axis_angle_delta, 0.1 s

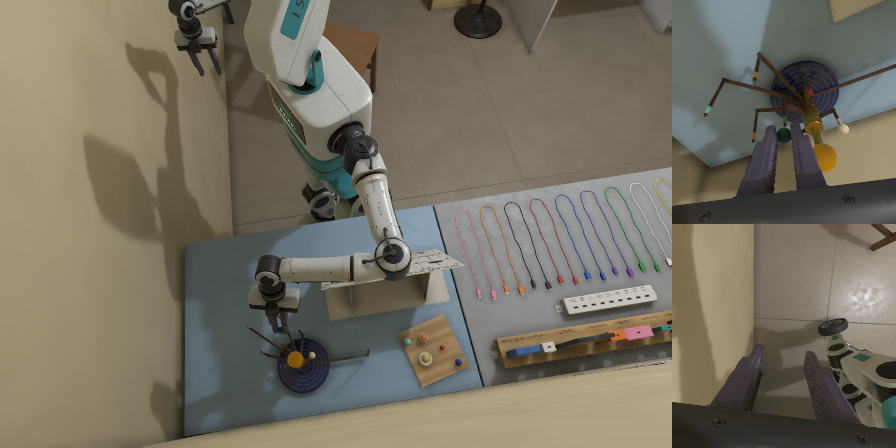R 240 -460 301, 0 0 -100, -87 49 0, 52. L 475 467 219, 23 30 -92, -79 62 0, 18. Base. Camera 393 752 1395, -18 -37 -91, -85 53 -5

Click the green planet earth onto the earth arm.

right position: 0.1 0.0 0.0
left position: 0.7 0.8 -1.7; rotation: 0.72 -0.65 0.25 3.9; gripper: 0.0
base: 0.0 0.0 0.0
